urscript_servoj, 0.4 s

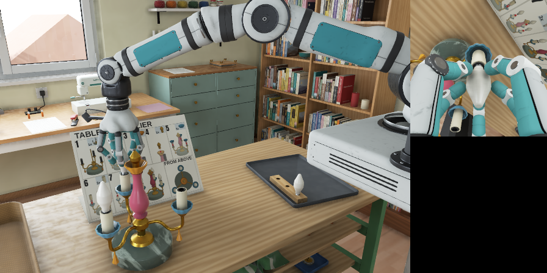R joints -46 63 50 0 66 140, 560 525 241, 0 0 -100, -7 -100 0, 37, tips 0 -27 146, 25 -9 146, 16 21 146, -15 21 146, -25 -8 145. Torso joints 850. Base. Camera -332 748 628, 82 -46 -34, -49 -87 -1
servoj([-0.8089, 1.1073, 0.8736, -0.0005, 1.1537, 2.4519])
rq_move(196)
set_thumb([0.000, -0.027, 0.146])
set_index([0.025, -0.009, 0.146])
set_middle([0.016, 0.021, 0.146])
set_ring([-0.015, 0.021, 0.146])
set_little([-0.025, -0.008, 0.145])
set_torso([0.850])
set_base([0.000, 0.000, 0.0000])

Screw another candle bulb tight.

servoj([-0.8083, 1.1101, 0.8686, 0.0015, 1.1593, 1.6071])
rq_move(189)
set_thumb([0.000, -0.028, 0.146])
set_index([0.027, -0.009, 0.146])
set_middle([0.016, 0.022, 0.146])
set_ring([-0.016, 0.023, 0.147])
set_little([-0.027, -0.009, 0.146])
set_base([0.000, 0.000, 0.0005])
